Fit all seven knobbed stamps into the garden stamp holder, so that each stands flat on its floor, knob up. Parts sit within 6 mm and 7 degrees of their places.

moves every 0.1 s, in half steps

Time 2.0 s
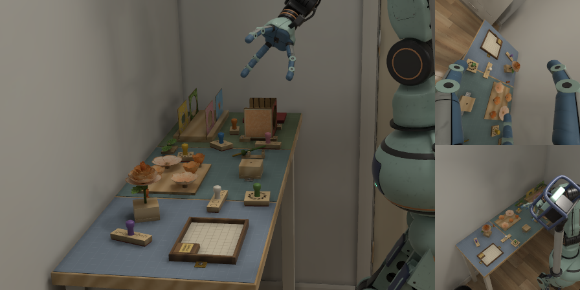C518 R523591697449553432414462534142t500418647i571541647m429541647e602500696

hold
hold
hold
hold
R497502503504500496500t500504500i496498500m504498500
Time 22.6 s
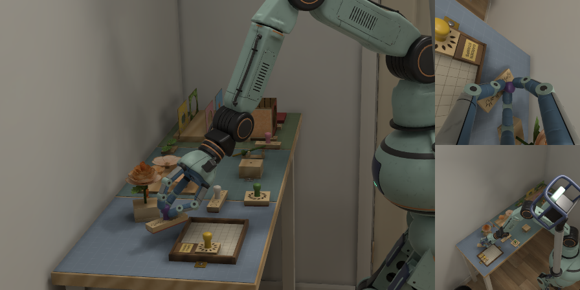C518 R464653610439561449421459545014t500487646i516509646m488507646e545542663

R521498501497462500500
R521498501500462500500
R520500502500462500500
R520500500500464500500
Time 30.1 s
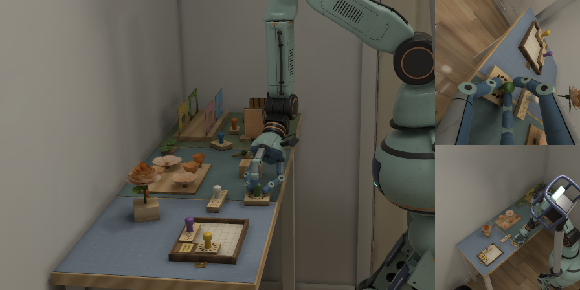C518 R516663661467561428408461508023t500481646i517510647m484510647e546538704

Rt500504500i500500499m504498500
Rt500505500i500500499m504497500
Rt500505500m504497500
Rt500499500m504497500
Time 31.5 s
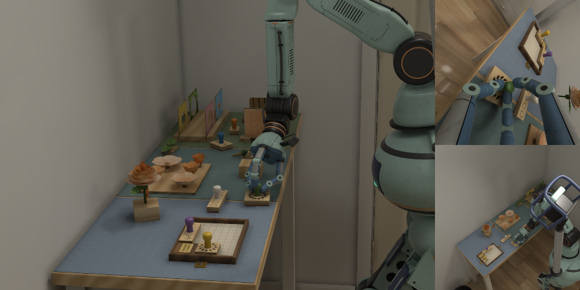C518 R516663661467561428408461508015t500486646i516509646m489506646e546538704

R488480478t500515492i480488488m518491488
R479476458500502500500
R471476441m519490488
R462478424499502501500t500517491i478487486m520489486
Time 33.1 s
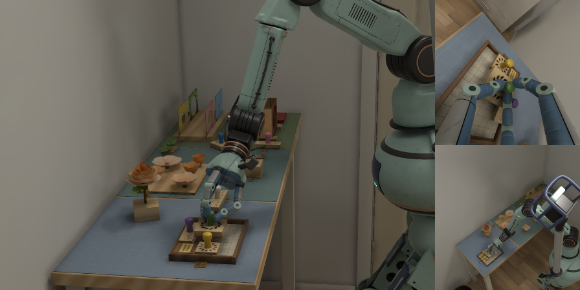C518 R488656604463560429409461515014t500486646i516509646m489506645e546540665

hold
hold
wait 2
R499504501497500500500
R497510503
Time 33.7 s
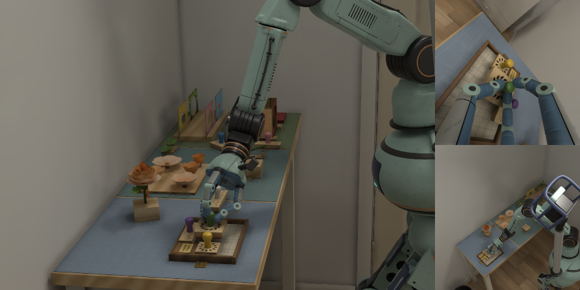C518 R488656604463559428409461515014t500486646i516509646m489506645e545541665

R497514503
R499516501
R499516499
R497514497
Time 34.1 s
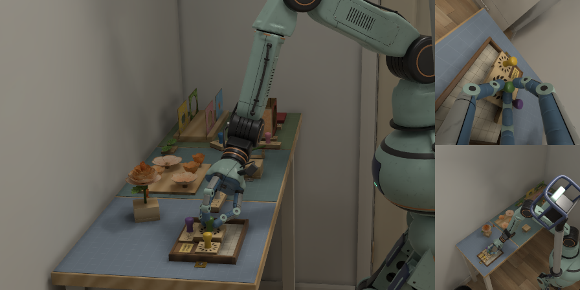C518 R487659604463559428409461516014t500486646i516509646m489506645e543543665

R497512497
R497508497
R499504499t501517490i478485485m521489486
R500504500
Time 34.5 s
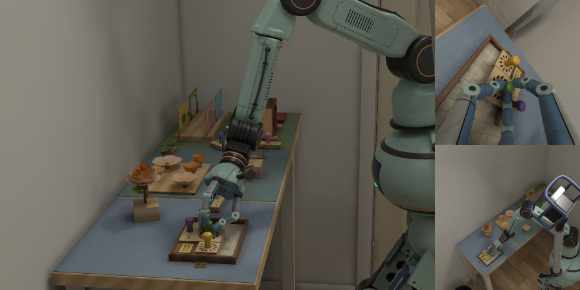C518 R486661604463559428409461515014t500486646i516509646m489506645e542545664

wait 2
Rt500513493i482488490m516492490
Rt500505498i494496497m506497497
Rt500499500i501500500m499500500
Rt500497500i503501500m497502500
Rt500495500i504502500m496502500
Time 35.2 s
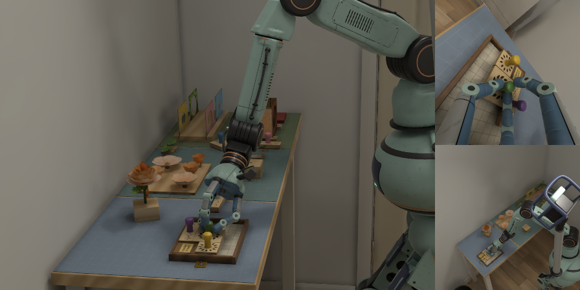C518 R487661604463559428409461516019t500484646i518510646m487507646e542545664

Rt500491500i506504500m491506500
Rm492505500
Ri501501501m495503501
R499498501t500499501m498501501
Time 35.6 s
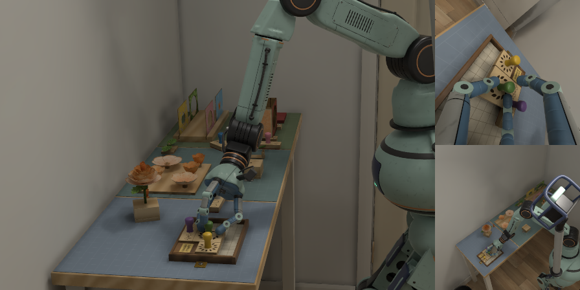C518 R486662604463559428409461515035t500475646i523513646m479512646e542546664

R499484501i498499500
R500468500
R501452499
R500442506499502499500
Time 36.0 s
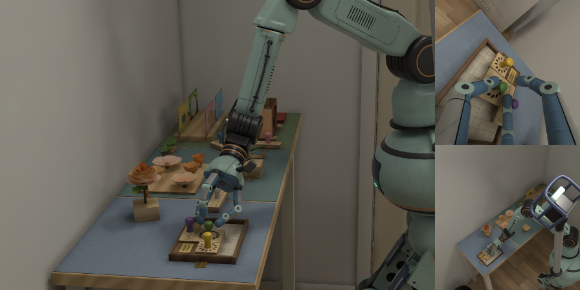C518 R486655604463559428409461516034t500475647i522513647m479513647e545540665

R505454538500508497500
R513472573500514497500
R517486592500518497500
R516494596501520499500
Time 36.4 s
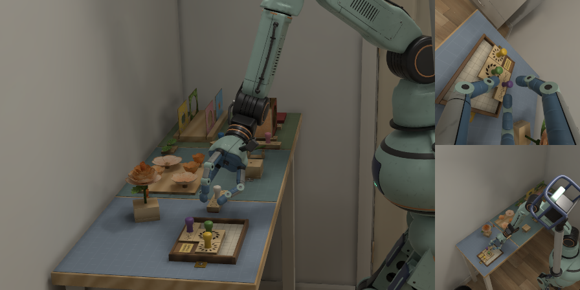C518 R489648618457559432410463524034t500475647i522512647m479513647e550532673

R515500594501520499500
R516502596501522499500
R515504594503522500500
R516506593504522501500
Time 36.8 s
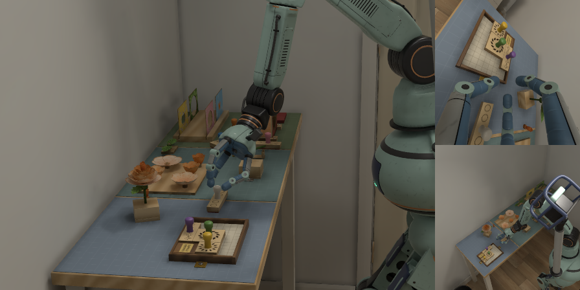C518 R492648639447560440415463538034t500475647i522512647m479513647e552528682

R516510585504522501500
R511512575504520501500
R510512562503516500500
R508516549501512501500
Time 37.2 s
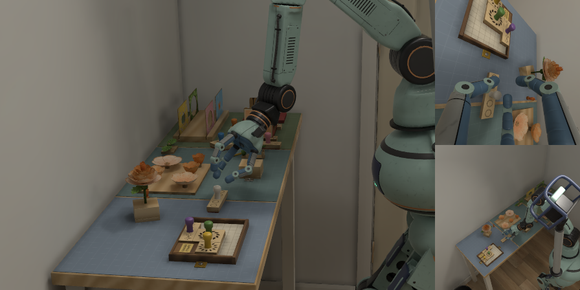C518 R494650656439561450422461549034t500475647i522513647m479513647e552527689

R506518534501508501500
R503518520503506500500
R500510508
hold
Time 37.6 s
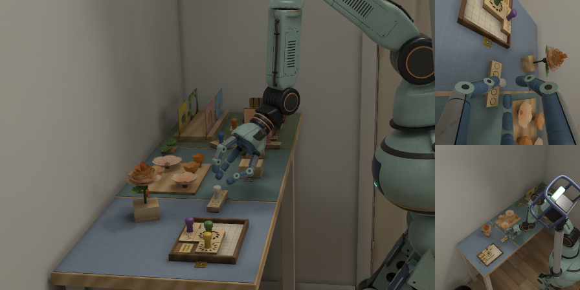C518 R495654661436561454424460552034t500475647i522513647m479513647e550530691

hold
R499512499
R496526496
R487532493500502500500
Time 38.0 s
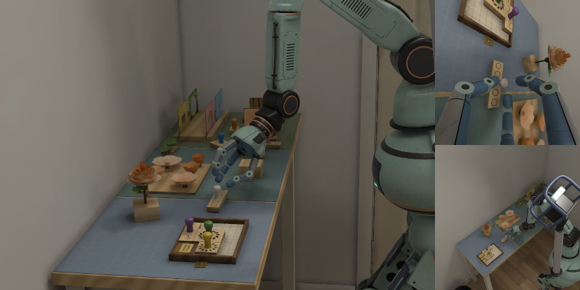C518 R495657661436561454424460552034t500475647i522513647m479513647e548532691

R483532492499504501500
R490528493
R494520497500502500500
R497510500
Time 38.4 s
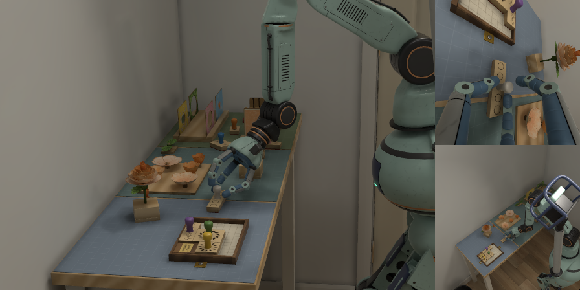C518 R492662660435561455426460554034t500475647i522513647m479513647e544538690

hold
hold
R500500500t500506500i496498500m504497500
hold
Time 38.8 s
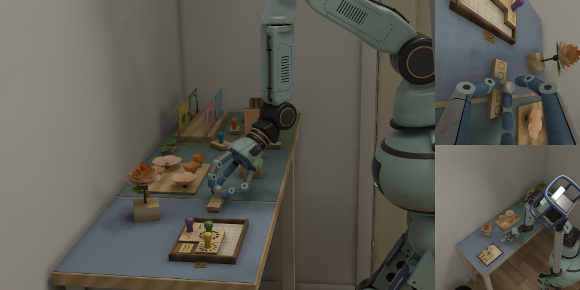C518 R492663660435561455426460554029t500478647i520512647m480511647e544538690

Rt500506500i496498500m505497500
Rt500506500i496497500m505497500
Rt500506500i496497500m505497500
Rt500503500i499500500m505497500
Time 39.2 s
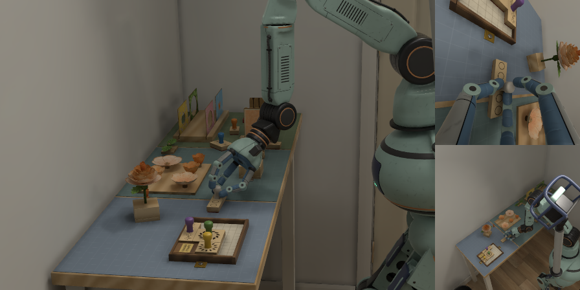C518 R492663660435561455426460554018t500484648i517510647m486508647e544538690

Rt500500499i500500499m505497499
Rt500503499i497498499m502499499
Rt500511495i488492494m510495494
Rt500517493i481489490m516491490
